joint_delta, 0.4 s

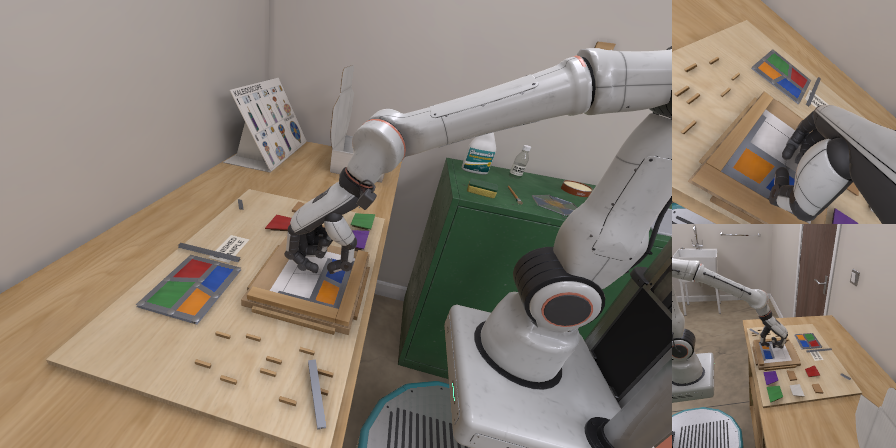R joints 1 -11 128 -12 47 -12, 484 17 50, -24 1 -97, 97 -1 -24, 6, tips 24 47 155, 25 86 157, 9 62 105, -14 58 94, -30 56 85. Torso joints 401. Base. Camera 391 541 484, 13 -85 -51, -97 -22 12

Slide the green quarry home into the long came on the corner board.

R528488504522499459514t500489500i499511499m500500500l500500500 B500500500
